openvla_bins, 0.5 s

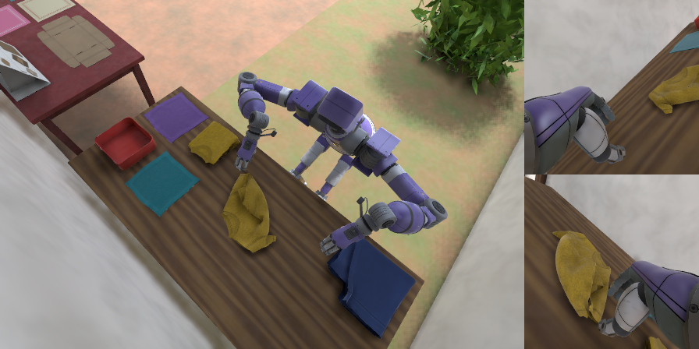R -71 -46 1242, -12 55 83, -45 72 -54, 44, tips 15 17 124, 21 76 125, 4 76 125, -12 77 121. L 252 257 1000, -28 53 80, 84 -27 48, 47, tips 15 -16 124, 21 -78 125, 4 -78 125, -12 -78 122. Base. Camera 1196, 6 -44 -89

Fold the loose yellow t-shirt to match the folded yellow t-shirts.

122 133 124 129 132 136 98 129 134 127 128 125 128 128 126 128 128 126 128 111 128 131 128 130 129 102 128 124 128 128 131 128 128 131 128 128 132 128 128 128 128
